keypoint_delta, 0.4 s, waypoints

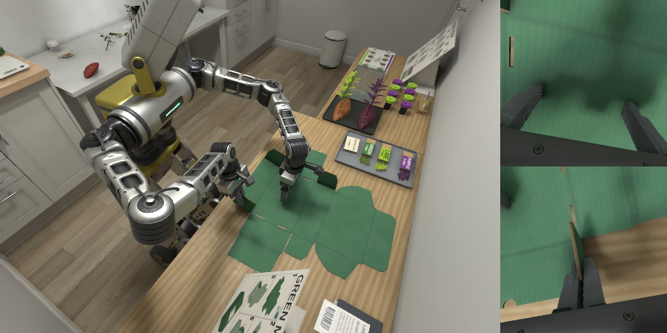R -22 725 487, 25 96 -15, -49 -1 -87, 3. L 154 767 566, 1 100 -1, -49 0 -87, 99. Base. Camera 1552, 1 75 66, 100 -1 0

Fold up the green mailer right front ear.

R562491465481506518476507511 L498513500497503502504498508 B500500500
